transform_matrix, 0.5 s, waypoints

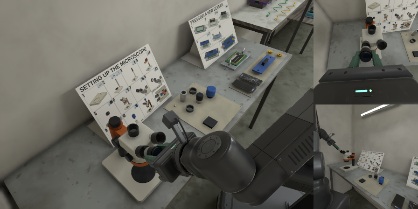R 553 314 1093, 64 -29 -71, -40 -92 1, 35. Base. Camera 443 575 1564, 25 -65 -72, -94 -33 -3
matrix: 0.650 -0.403 0.644 0.553 -0.281 -0.915 -0.288 0.314 0.706 0.006 -0.708 1.093; gripper: 0.035
base: 0.000 0.000 0.000

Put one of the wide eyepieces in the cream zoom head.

matrix: 0.649 -0.401 0.646 0.557 -0.281 -0.916 -0.286 0.312 0.707 0.004 -0.707 1.089; gripper: 0.025
